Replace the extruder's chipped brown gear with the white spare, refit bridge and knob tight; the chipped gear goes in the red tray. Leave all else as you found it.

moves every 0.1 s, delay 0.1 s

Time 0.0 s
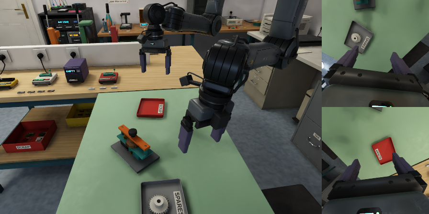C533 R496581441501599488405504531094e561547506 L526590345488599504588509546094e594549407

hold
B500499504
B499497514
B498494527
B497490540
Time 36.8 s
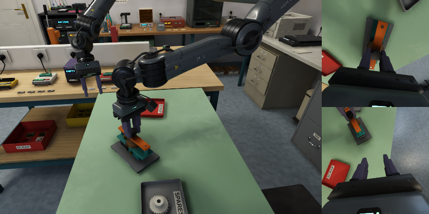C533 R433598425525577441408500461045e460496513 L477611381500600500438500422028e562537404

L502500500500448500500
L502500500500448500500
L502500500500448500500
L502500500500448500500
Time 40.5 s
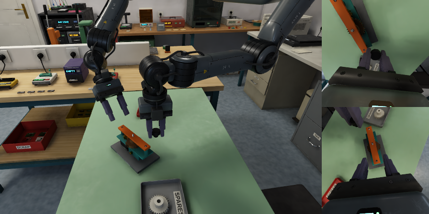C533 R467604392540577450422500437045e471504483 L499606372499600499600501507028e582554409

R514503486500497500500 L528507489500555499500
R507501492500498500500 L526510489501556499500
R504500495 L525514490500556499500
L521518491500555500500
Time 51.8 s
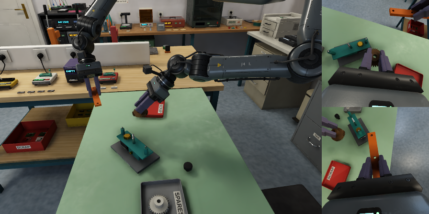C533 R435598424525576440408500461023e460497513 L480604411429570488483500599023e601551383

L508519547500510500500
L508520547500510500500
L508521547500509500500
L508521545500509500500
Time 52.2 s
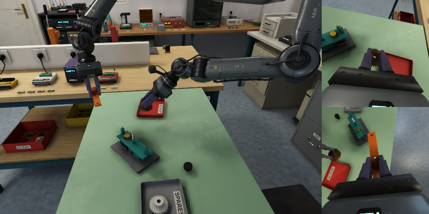C533 R435598424525576440408500461023e460497513 L483611430428569497496500600023e599553387

L508519542500509500500
L507515535500507500500e497506516
L505511526501505500500
L503507515500504500500
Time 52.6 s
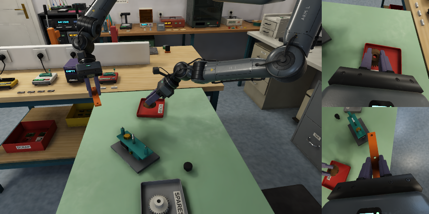C533 R435598424525576440408500461023e460497513 L486619448428569506508500600023e596555394

L501503507
hold
hold
hold
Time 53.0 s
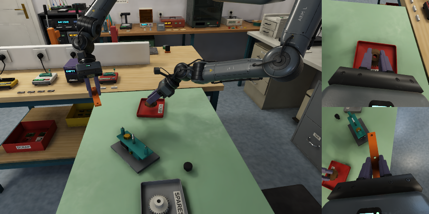C533 R435598424525576440408500461023e460497513 L486621453428569509512500599023e595556396

hold
L500507500
L500513500
L500514500
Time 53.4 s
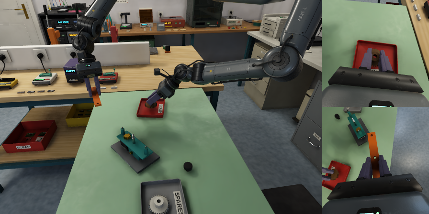C533 R435598424525576440408500461023e460497513 L486624452428569508512500599023e595556397

L500511500
L500509500
L500507500
L500504500
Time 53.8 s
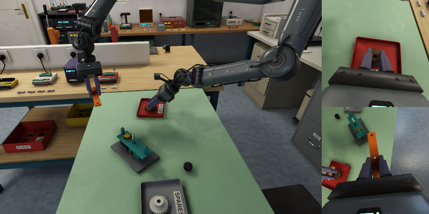C533 R435598424525576440408500461023e460497513 L486628452428569509512500599023e594556399

hold
hold
L501502500500500500523
hold
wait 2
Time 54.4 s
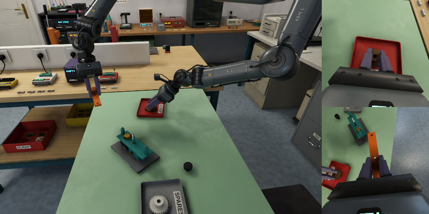C533 R435598424525576440408500461023e460497513 L486629453428569509512500599029e594557399

hold
hold
hold
hold
L500490500
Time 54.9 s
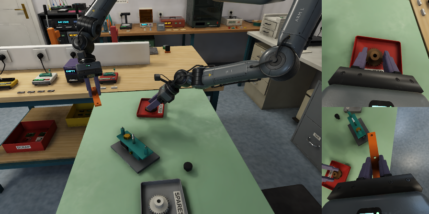C533 R435598424525576440408500461023e460497513 L487629453428569509512500599046e594557399

L500478498
L499467491500499500500
L500464482500497500500
L502475466500493500500
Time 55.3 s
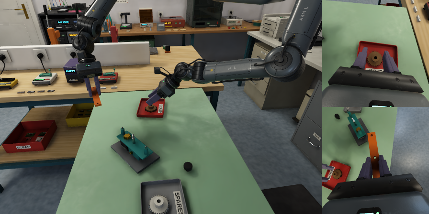C533 R435598424525576440408500461023e460497513 L487618450428569508511500599046e595555395

L503490452500490500500e517496482
L503498446500489500500e518497484
L503500446500489500500e517496485
L503501446500489500500
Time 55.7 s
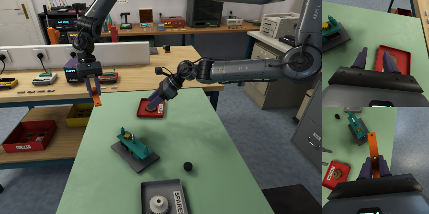C533 R435598424525576440408500461023e460497513 L489614426428570496494500600046e604553385

L504501446500489501500
L504501446500489501500
L504500446500489500500
L504500446499489500500
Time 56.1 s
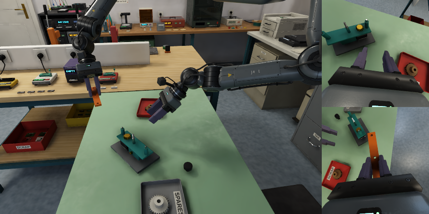C533 R435598424525576440408500461023e460497513 L490614406429569485480500598046e609551380

L504501446499489500500
L504501446500489500500
L504501446500489500500
L504501446500489500500
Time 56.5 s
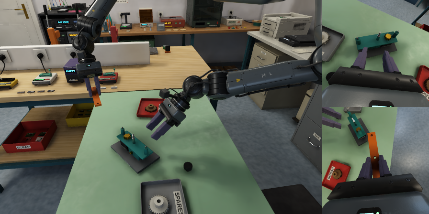C533 R435598424525576440408500461023e460497513 L493614379433569472461500592046e613547374

L505501446500489500500
L505500446499489500500
L505500446499489500500e500498497
L504502447500489500500
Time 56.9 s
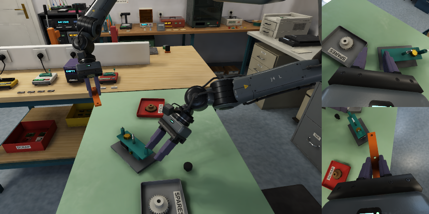C533 R435598424525576440408500461023e460497513 L495615358438569462449501586046e614545372

L505503448500489500500
L504503451500490501500
L504504458500491500500
L503504470500494500500
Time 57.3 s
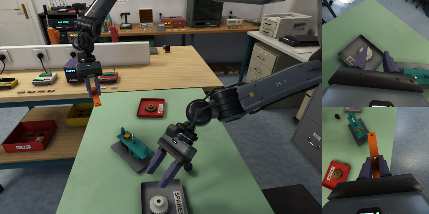C533 R435598424525576440408500461023e460497513 L497616335444569453436500576046e612544371

L501503482499496500500
L502502491
hold
hold
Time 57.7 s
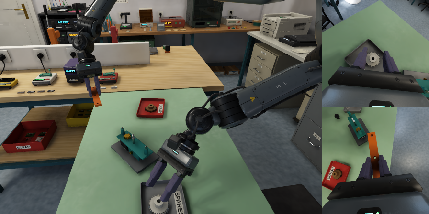C533 R435598424525576440408500461023e460497513 L498617328447568450432501573046e609543371

hold
L499509500
L499518499501500501500
L499520500
L500518500
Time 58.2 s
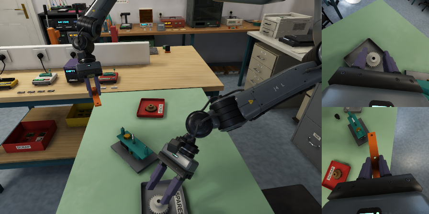C533 R435598424525576440408500461023e460497513 L498622328446568450432500573046e606545373

L500515500
L500513500
L500507500
L500502500
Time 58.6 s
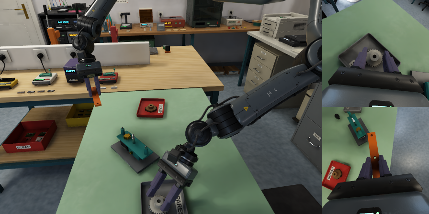C533 R435598424525576440408500461023e460497513 L498628328446568450432499573046e604546375

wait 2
L500500500500500500460
L500500500500500500460
L500500500500500500460
hold
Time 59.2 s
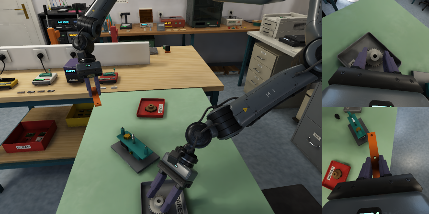C533 R435598424525576440408500461023e460497513 L498629328446568450432500573046e603546375

L500500500500500500460
L500500500500500500471
hold
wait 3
L500490500
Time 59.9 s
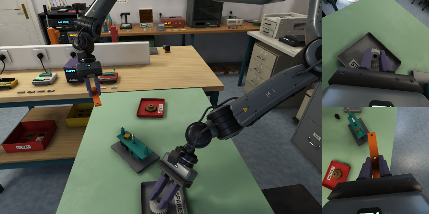C533 R435598424525576440408500461023e460497513 L498629328446568450432499573025e603546375

L499480501
L498473502
L497470507500501500500
L492469518500505500500
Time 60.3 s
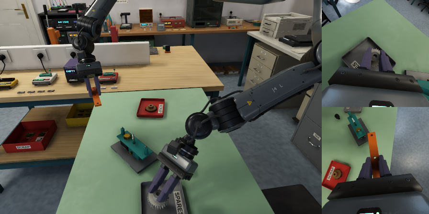C533 R435598424525576440408500461023e460497513 L497619329446568450432499573025e607544372

L487471528500509500500
L484473535500511500500e504498498
L483474539500511500500e501500500
L482477542500512500500
